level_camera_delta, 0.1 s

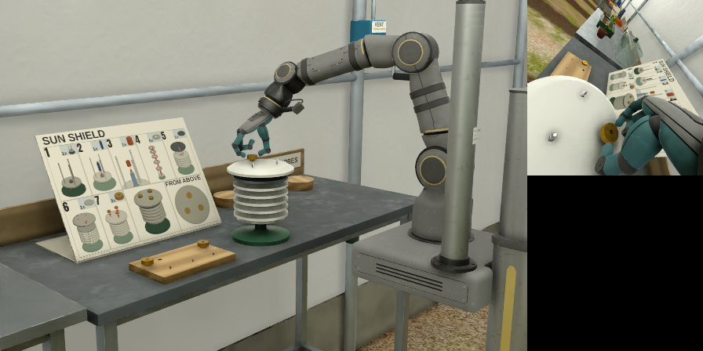R -29 323 1629, 1 100 1, -94 1 -33, 19, tips 14 17 91, 14 61 92, 5 37 62. Base. Camera 1355, 0 22 98, 100 0 0

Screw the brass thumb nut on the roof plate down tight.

R498500498499433500493t501505500i501494500m500500499 B500500500
